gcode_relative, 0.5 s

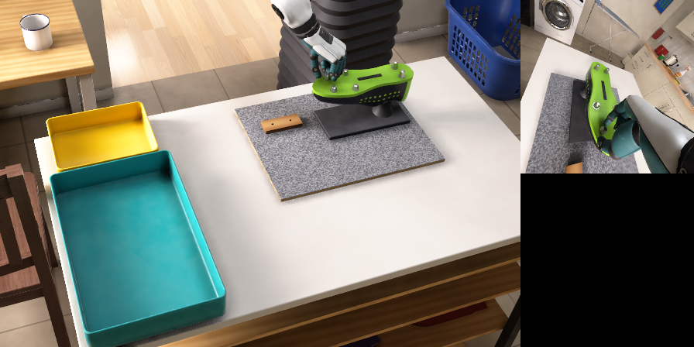R 530 -416 1012, 0 -1 -100, 63 78 -1, 12, tips 15 28 124, 15 66 126, 6 43 74, -10 40 66, -21 39 60. Base. Camera 1707 -1240 2097, -62 34 -71, 45 89 4

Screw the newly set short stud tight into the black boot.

G91 G1 X-0.1 Y0.0 Z0.7 A0.4 B-0.1 C22.3 S0.2
M100 (thumb) 1.0 8.9 0.1
M100 (index) 1.7 -9.4 -1.0
